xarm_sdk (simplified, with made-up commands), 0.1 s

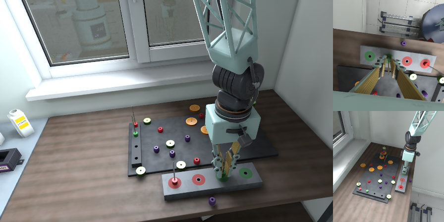R 679 -349 68, 0 0 -100, -53 85 0, 17. Base. Camera 218 -412 659, 69 38 -61, 43 -90 -7
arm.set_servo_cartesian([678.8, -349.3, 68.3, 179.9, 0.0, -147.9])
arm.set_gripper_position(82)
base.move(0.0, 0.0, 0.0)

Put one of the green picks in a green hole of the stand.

arm.set_servo_cartesian([678.8, -349.3, 58.3, 180.1, 0.1, -147.9])
arm.set_gripper_position(59)
